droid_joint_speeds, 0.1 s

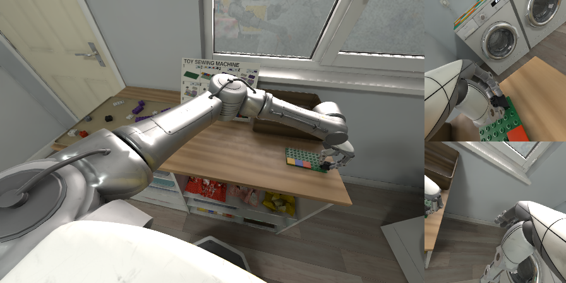R joints 36 125 -37 118 -84 48 -140, 463 -471 248, 0 0 -100, 97 -26 0, 104, tips 9 -10 133, 25 112 135, 7 113 135, -11 113 131. L joints 90 8 -85 73 91 -40 -1, 610 -270 40, 0 0 -100, -14 99 0, 22, tips 16 -32 133, 27 -68 135, 7 -73 136, -11 -46 60. Torso joints 637. Base. Head 24 48. Camera 127 29 534, 61 27 -74, 41 -91 0

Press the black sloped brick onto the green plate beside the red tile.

[0.00, 0.00, 0.00, 0.00, 0.00, 0.00, 0.00, 0.00, 0.000, 0.000, 0.000, 0.000, 0.000, 0.000, 0.000, 0.000, 0.000, 0.000, 0.000, 0.000, 0.00, 0.00, 0.00, 0.00, 0.00, 0.00, 0.00, 0.93, 0.000, 0.000, 0.000, 0.000, 0.000, 0.000, 0.000, 0.000, 0.000, 0.000, 0.000, 0.000, 0.000, 0.000, 0.000, 0.00, 0.00, 0.00]
